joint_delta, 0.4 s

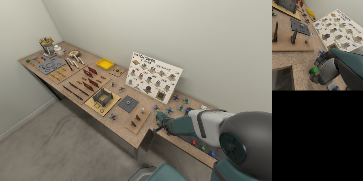R joints -56 26 135 -18 0, 296 377 24, 0 0 -100, 56 83 0, 32, tips 15 24 124, 24 70 125, 6 71 125. Torso joints 643. Base. Head 52 50. Camera -13 234 732, 39 51 -77, 79 -61 0

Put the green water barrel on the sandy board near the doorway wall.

R500515498487500499t500502500i500498500m500498500 B500500500 E499500
